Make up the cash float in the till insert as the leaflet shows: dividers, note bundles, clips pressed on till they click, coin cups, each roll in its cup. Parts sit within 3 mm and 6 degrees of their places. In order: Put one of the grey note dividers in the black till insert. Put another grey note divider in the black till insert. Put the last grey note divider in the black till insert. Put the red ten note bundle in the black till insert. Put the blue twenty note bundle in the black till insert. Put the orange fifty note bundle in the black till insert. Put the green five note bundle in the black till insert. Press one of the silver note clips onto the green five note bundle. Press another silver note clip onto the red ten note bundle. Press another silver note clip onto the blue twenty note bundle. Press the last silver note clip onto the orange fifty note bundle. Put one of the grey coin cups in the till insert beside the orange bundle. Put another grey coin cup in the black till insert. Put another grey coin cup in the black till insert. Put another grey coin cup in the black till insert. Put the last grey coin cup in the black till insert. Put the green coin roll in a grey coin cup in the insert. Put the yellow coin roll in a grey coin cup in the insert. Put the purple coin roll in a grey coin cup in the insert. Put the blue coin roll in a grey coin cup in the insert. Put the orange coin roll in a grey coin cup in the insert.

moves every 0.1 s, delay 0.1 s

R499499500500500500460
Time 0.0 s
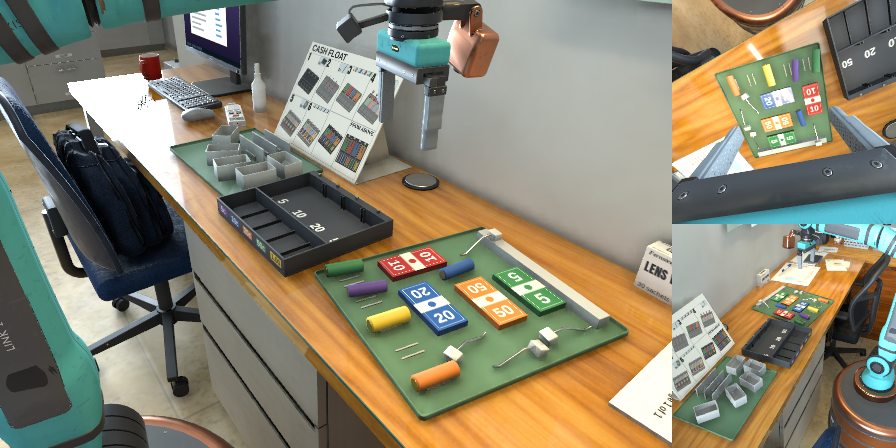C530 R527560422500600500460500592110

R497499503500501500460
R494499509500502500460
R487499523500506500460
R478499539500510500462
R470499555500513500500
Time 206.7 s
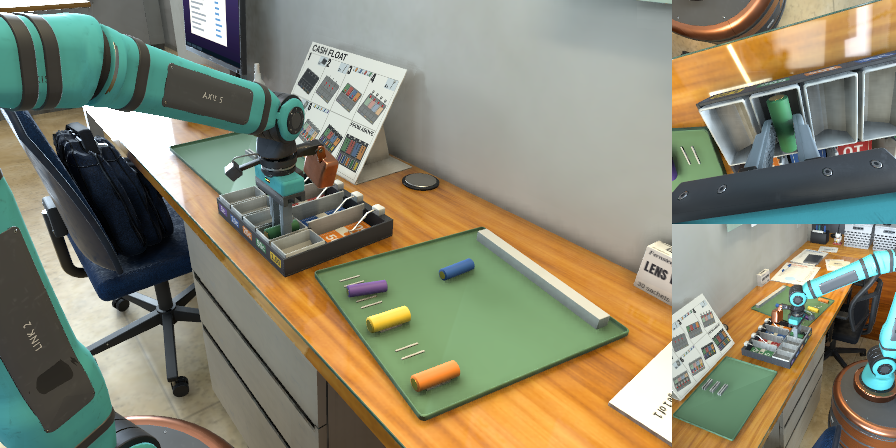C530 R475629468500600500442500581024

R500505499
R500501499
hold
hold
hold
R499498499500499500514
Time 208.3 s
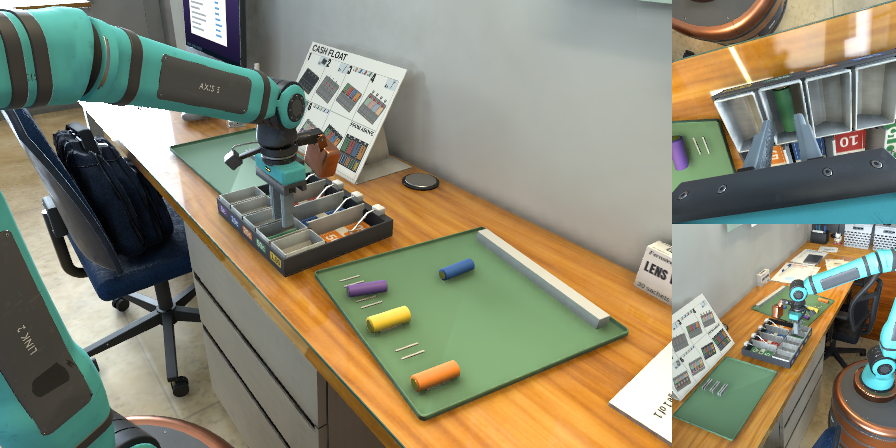C530 R477621466500600500442500581027

R537494452500504500500
R544498444500504500500
R547499440499505499500
R548499439499505499513
R549499439499505499500
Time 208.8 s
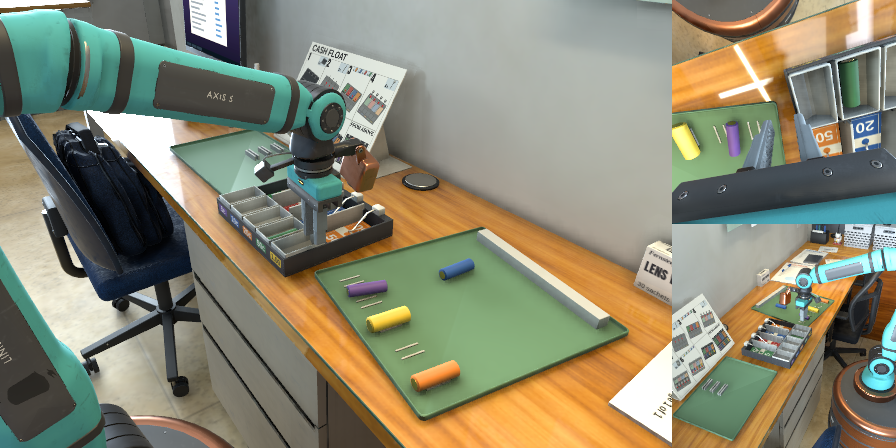C530 R495619444499600501447499585027

R548500439499505499500
R548501439499505499500
R545506443499505499500
R541514448499504499500
R532519460498503499500
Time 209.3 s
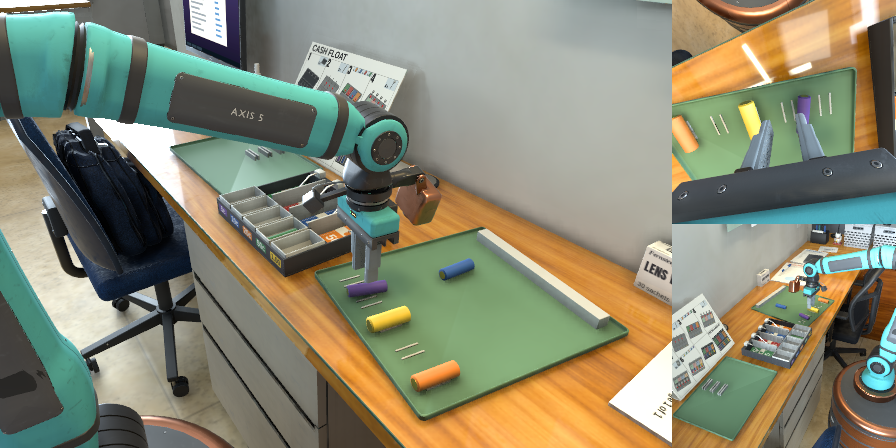C530 R516620418499600501454499589039

R521519473
R511513485
R504507493
hold
hold
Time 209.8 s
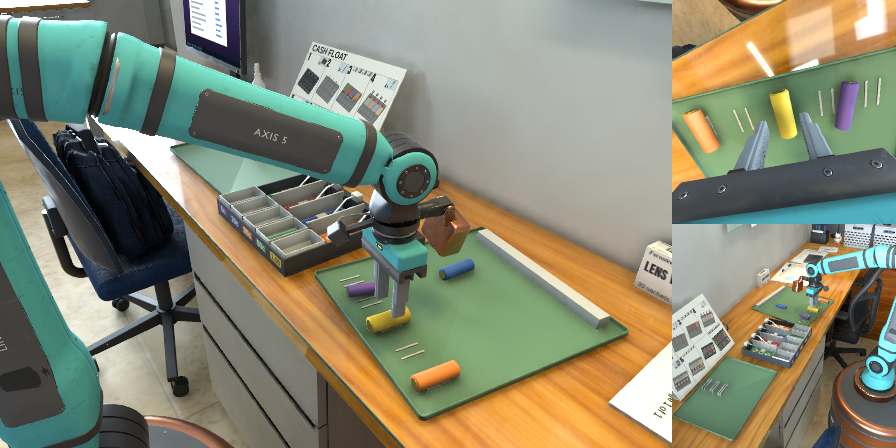C530 R524626408500600500456500590040

hold
R499503500500501500500
R499508500
R499514500
R499517500
R499514500
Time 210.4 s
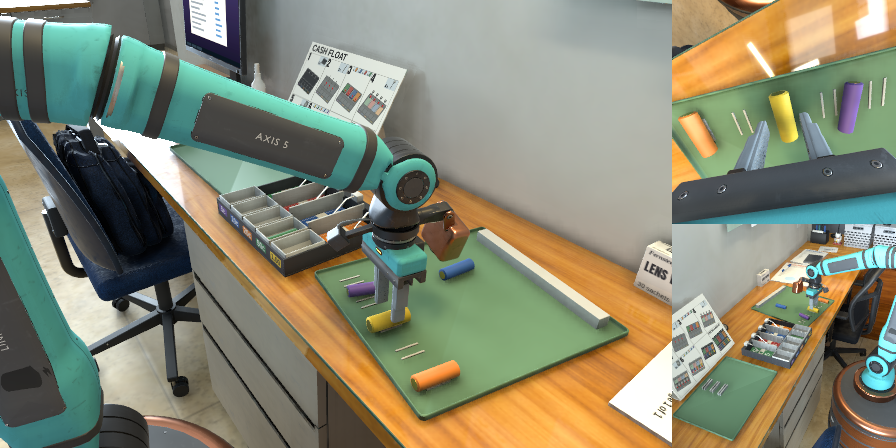C530 R524629408500600500457500590040

R500509500
R500504499
R499501499
hold
R499499500
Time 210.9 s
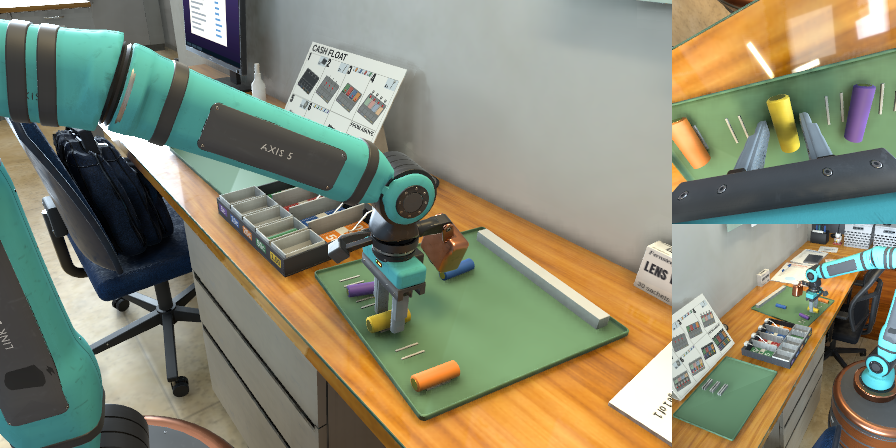C530 R524634408500600500457500590040

hold
R499499500501500500460
hold
hold
hold
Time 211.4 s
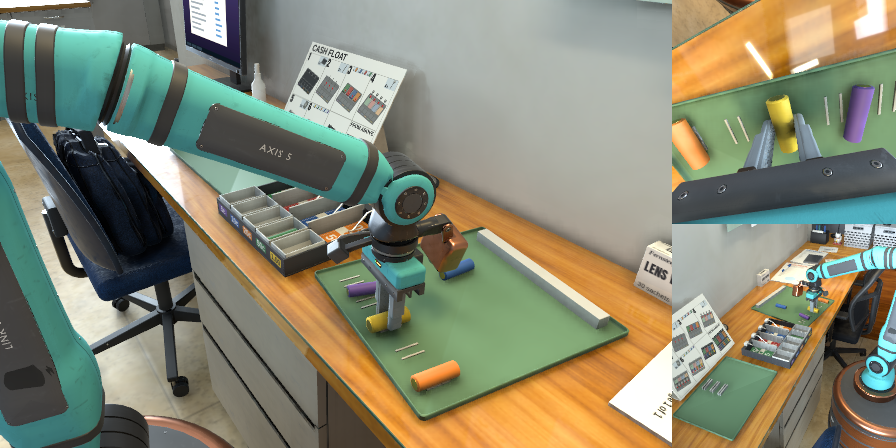C530 R524634408500600500457499590025

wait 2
R500498500
R500490499
R499480500
R496466503500499500500
R491458510
R480463524500497500500
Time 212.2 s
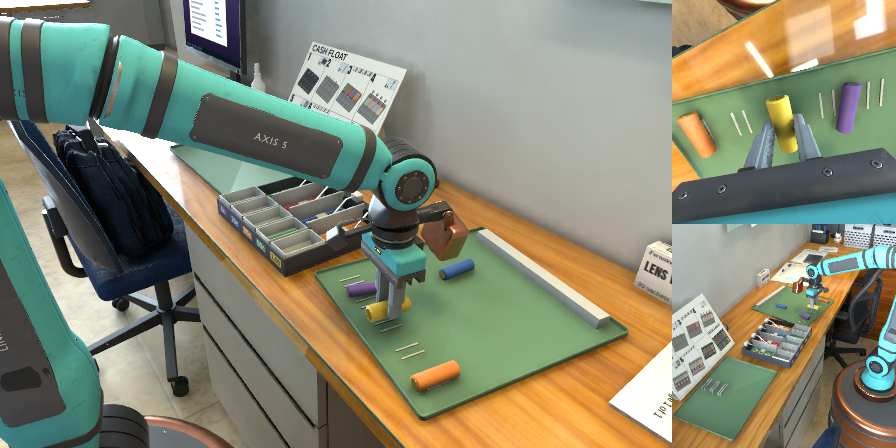C530 R523626409500600500456500590025

R467474538500496500500
R456486551500495500500
R451494558500494500500
R448498561501494500500
R448499561501494501500
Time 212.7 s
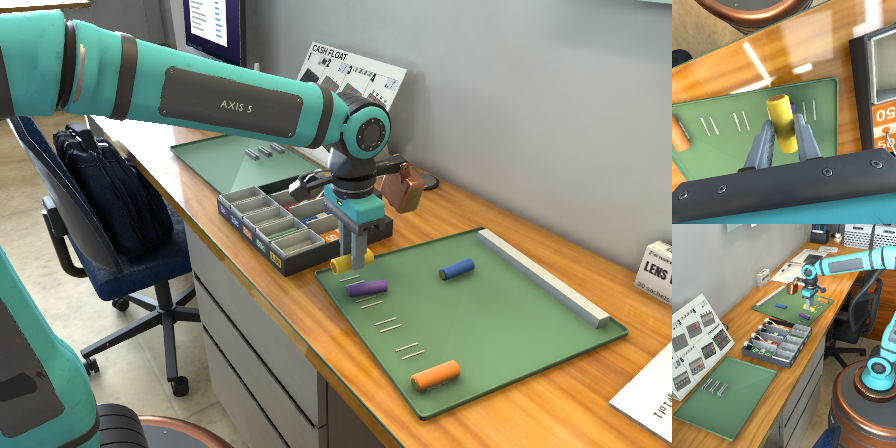C530 R507618428501600499450501587025

R449499559501494501500
R453499555501494501500
R462501544
R472504532501497501500
R484509517
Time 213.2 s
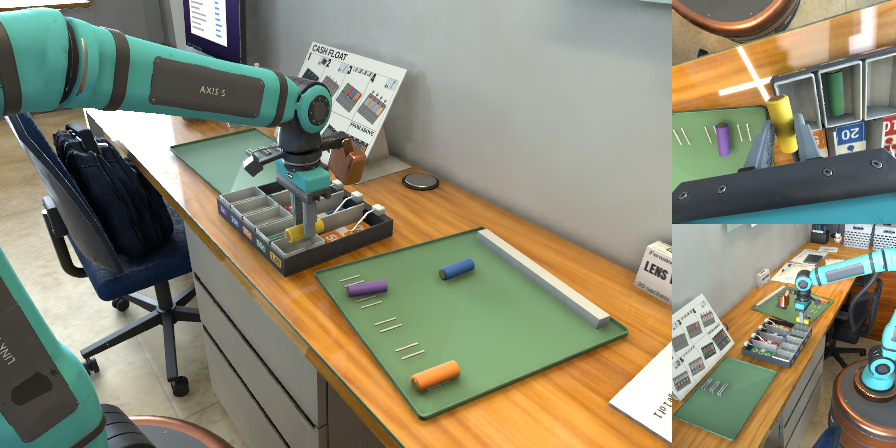C530 R487618452501600500443501582025

R493511508
R498508502
R499503500
hold
hold
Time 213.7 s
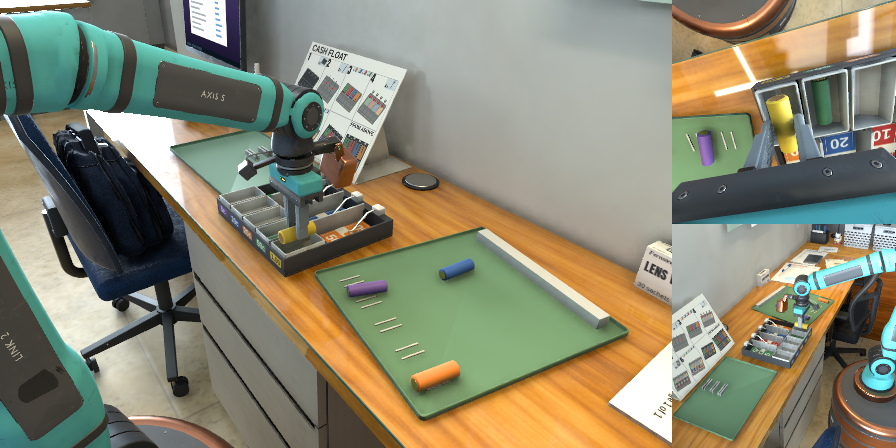C530 R484622455500600500442500582025

hold
R500504499500499500500
R500510499
R500518499
R499522499
R499519499
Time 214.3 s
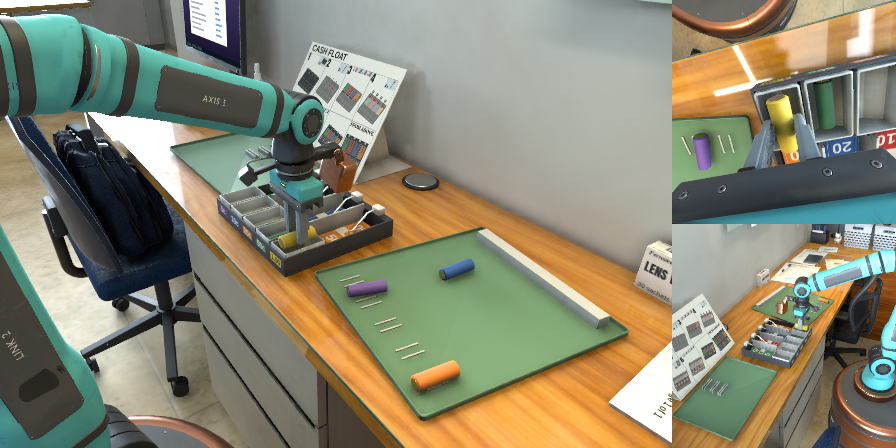C530 R484625455500600500441500581025

R499513499
hold
R500501499
hold
hold
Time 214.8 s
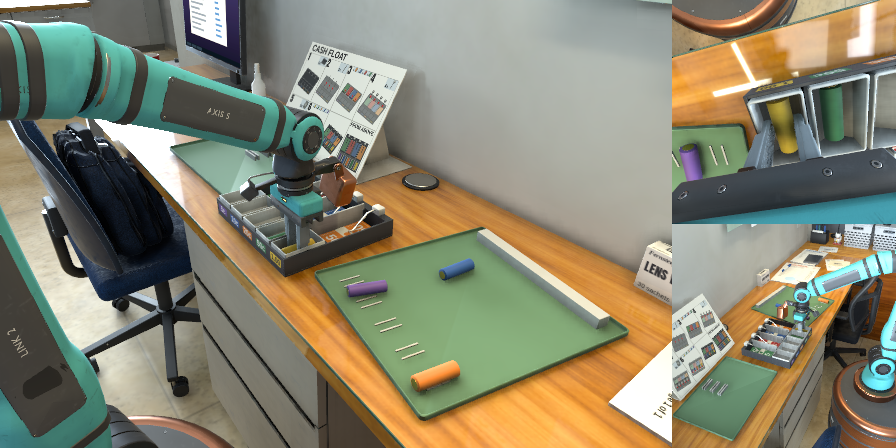C530 R484631455500600500442500581025

hold
R499498500500500500514
hold
hold
R499498499500500500497
hold
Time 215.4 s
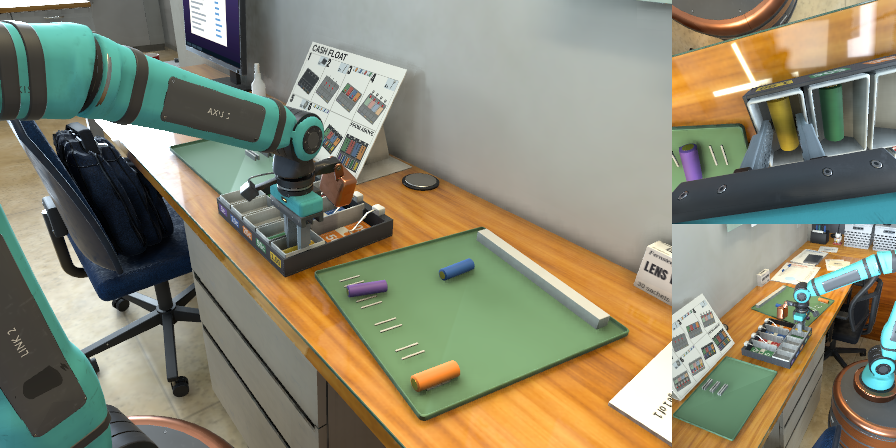C530 R484631455500600500442500581031

hold
R500498499
R500490499
R500480499
R502470498
R506467494500502499500
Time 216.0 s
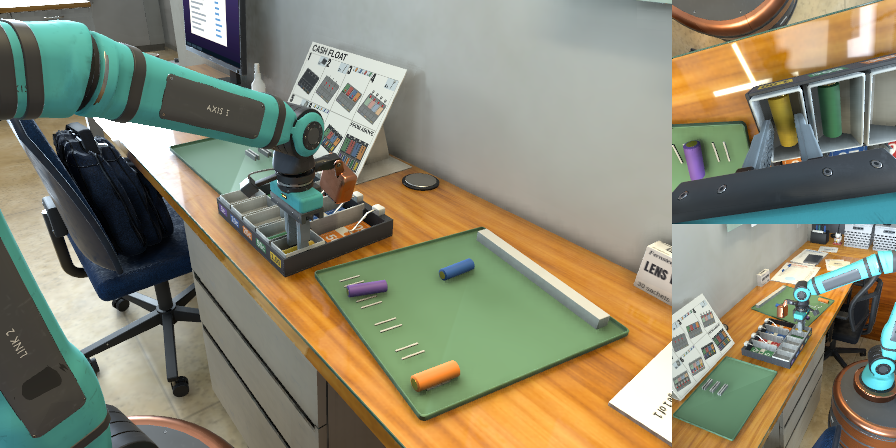C530 R484628455500600500442500581027

R520474483500507499500
R534484470500512500500
R549494459500516500500
R557499453500519500508
R557508452500519499500
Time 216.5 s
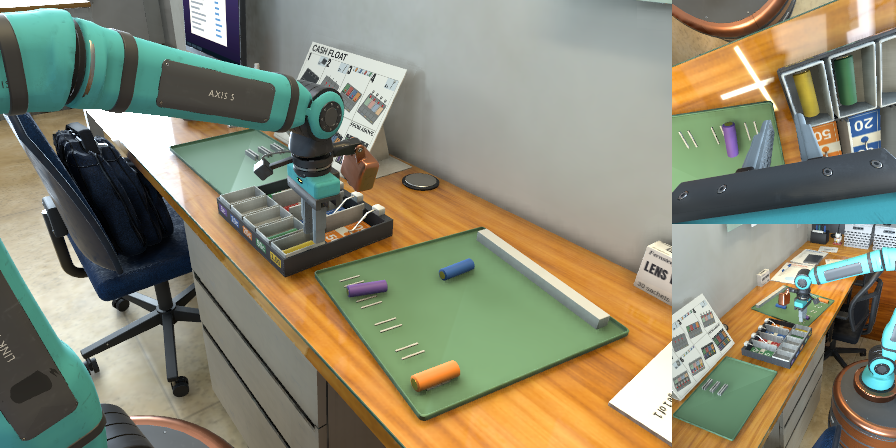C530 R495619446500600500452499588028

R551517457499517499500
R537522468499512499500
R523519480499507499500
R510512490
R503505496499501499500
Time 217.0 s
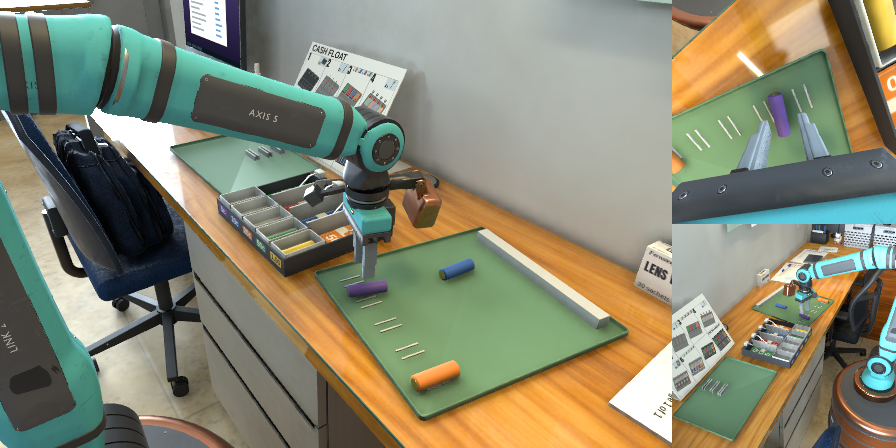C530 R515625430500600501473499596036

hold
hold
R500504499500501500500
R500509499
R500515499
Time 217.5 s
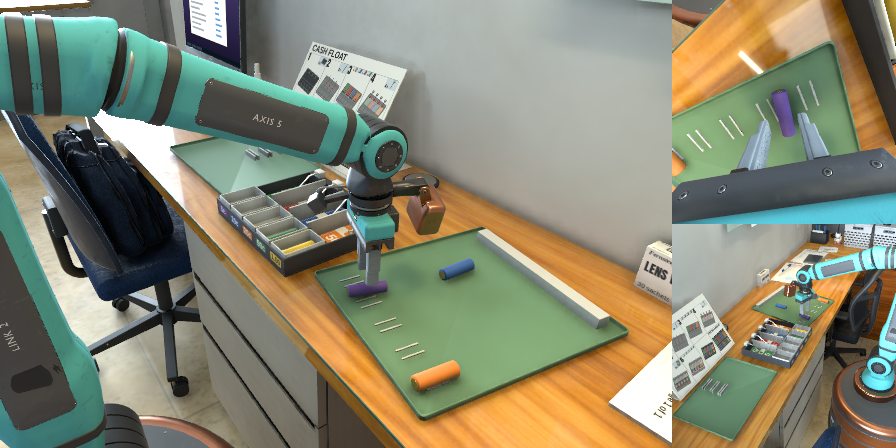C530 R516627429500600500474500597036

R499517499
R499515499
R499510500
R499505500
hold
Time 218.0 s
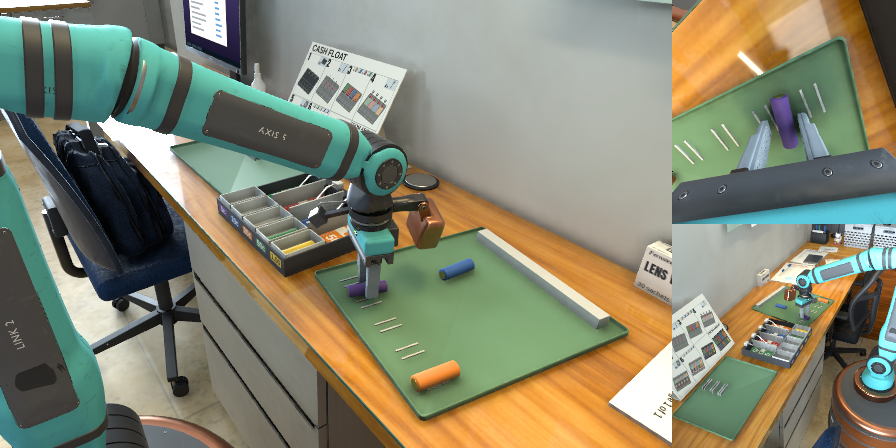C530 R516634429500600500475500597036

hold
hold
R500499500500500500464
hold
hold
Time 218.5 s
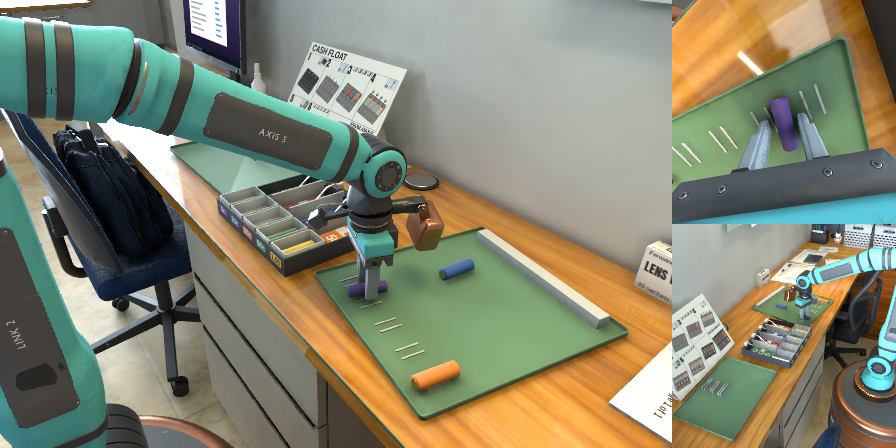C530 R516634429500600500475500597024

R499499499
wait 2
R499497499
R499490499
R499481500
R497468503
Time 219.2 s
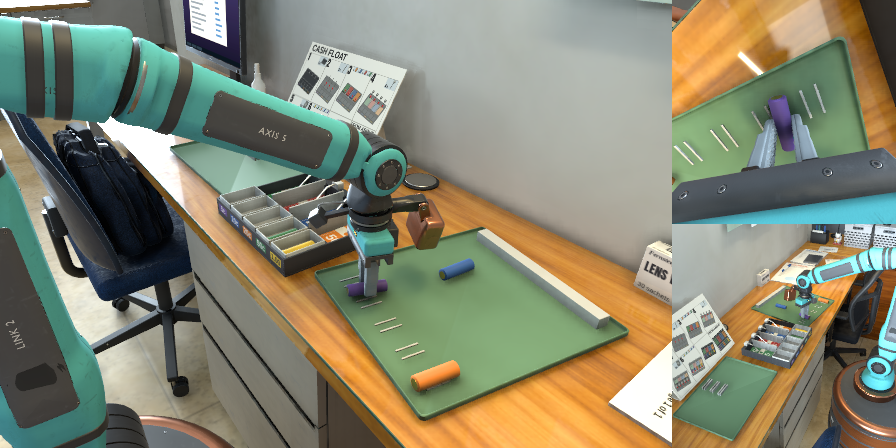C530 R516633429500600500475500597020

R492460508500499500500
R481463520500497500500
R469472534500495500500
R458486547500493500500
R452493554501493500500
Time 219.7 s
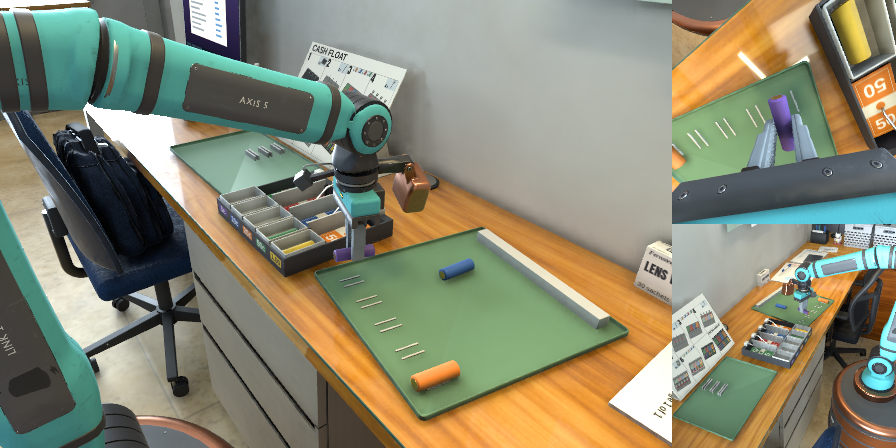C530 R509619437501600499471501596020

R449498557501492500500
R448498558501492501500
R447499558501492501500
R447499558501492501500
R447500558501491500500
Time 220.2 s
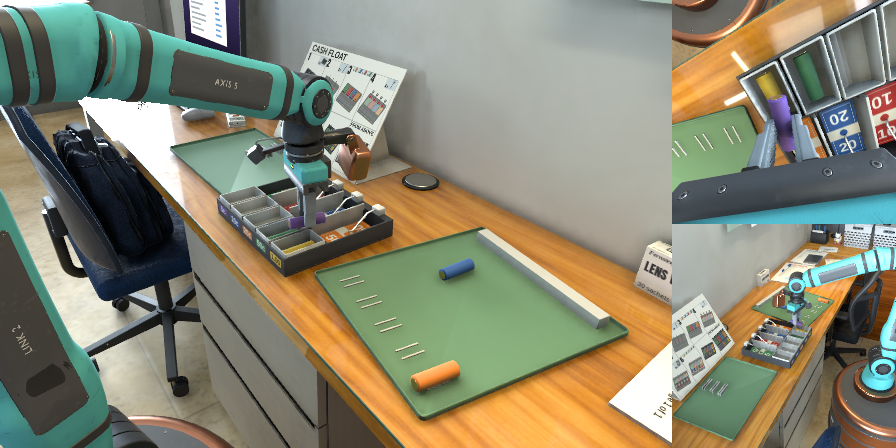C530 R486618463501600500460501591020

R447499558501491500500
R447499559501491500500
R448499558501492501500
R450500555501492501500
R454500550501493501500
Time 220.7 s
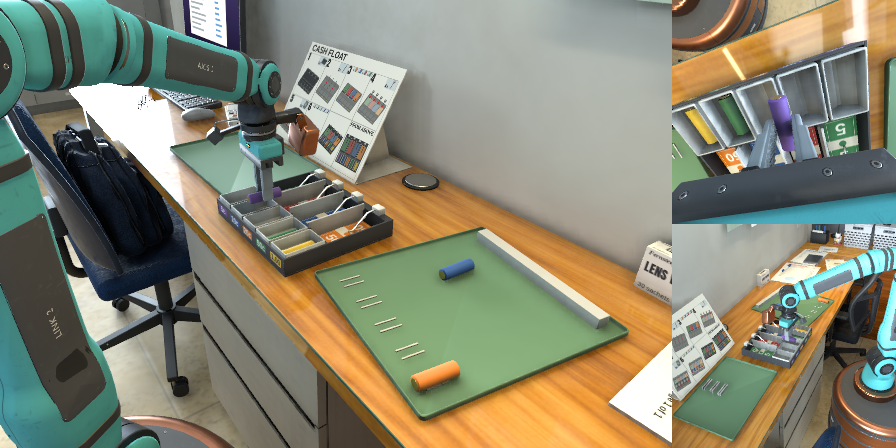C530 R463618489502600500448501585020

R464502539501495501500
R474505528501496501500
R486508515
R494510506
R498508501
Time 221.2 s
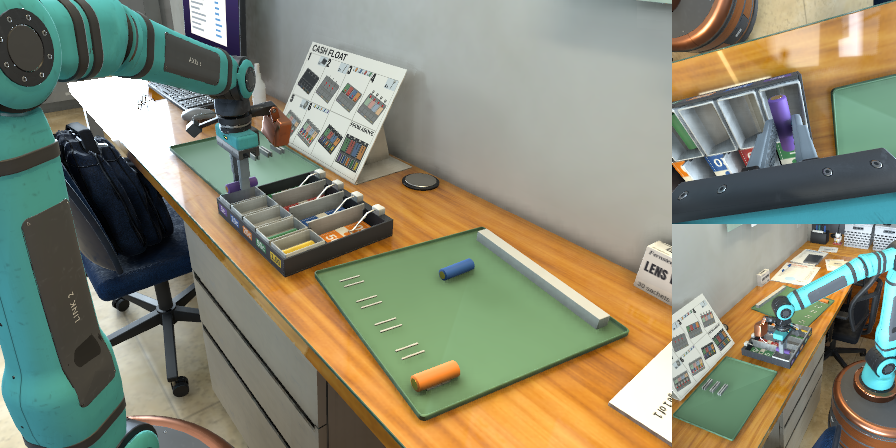C530 R450621503501600501442500581020

hold
hold
hold
R499503499
R499509499
R499517500
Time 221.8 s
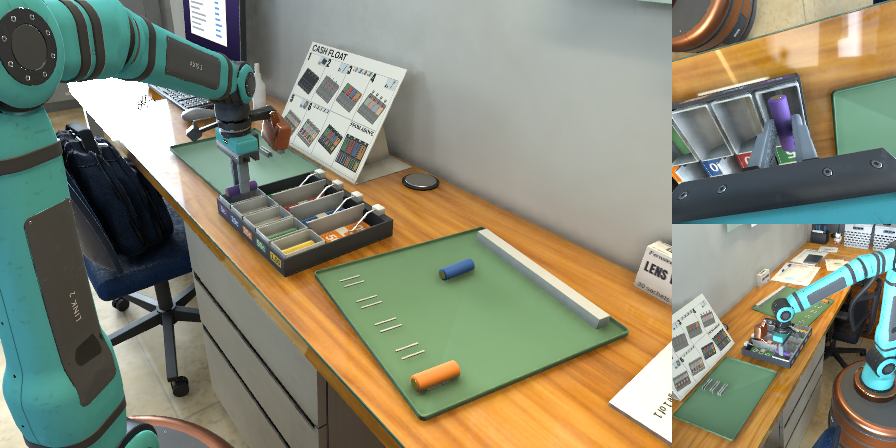C530 R449623503501600501442500581020

R500521500
R500519499
R500513498
hold
hold
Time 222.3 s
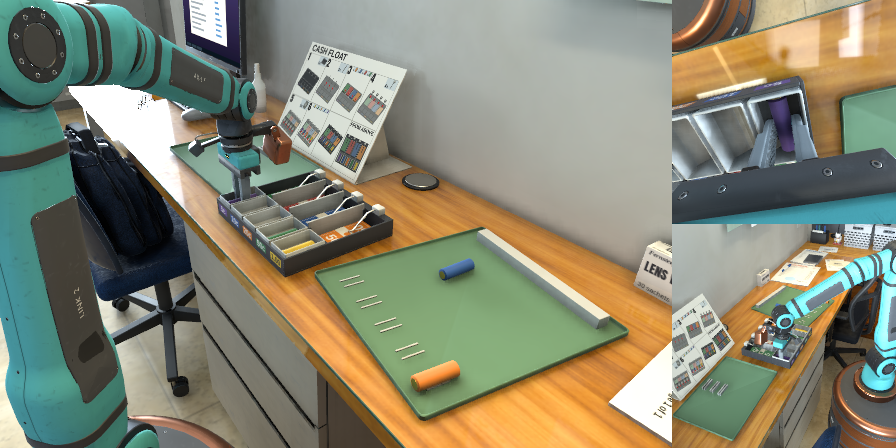C530 R449631503501600501442500581020

hold
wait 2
R499499499500500500514
R499499499500500500504
hold
hold
